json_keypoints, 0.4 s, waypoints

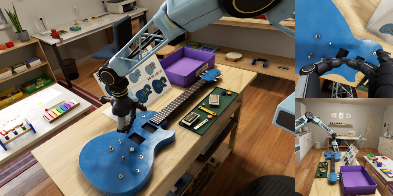R 589 549 112, 4 -6 -100, 57 -82 7, 11, tips 0 -18 158, 30 102 173, 0 16 160, -30 111 168. Camera -12 812 698, 70 -43 -57, -59 -80 -12
{"arm": {"points": [584.1, 556.6, 231.8, 579.8, 561.6, 110.9, 597.6, 536.1, 113.3], "thumb": [0.0, -18.1, 158.1], "index": [30.3, 102.5, 172.7], "middle": [0.0, 16.4, 160.4], "ring": [-30.3, 110.9, 168.3]}}

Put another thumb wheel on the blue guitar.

{"arm": {"points": [583.5, 611.7, 217.9, 583.1, 613.2, 97.5, 596.0, 598.0, 98.9], "thumb": [0.0, -15.4, 156.9], "index": [30.3, 102.4, 172.8], "middle": [0.0, 11.0, 157.5], "ring": [-30.3, 113.1, 167.1]}}
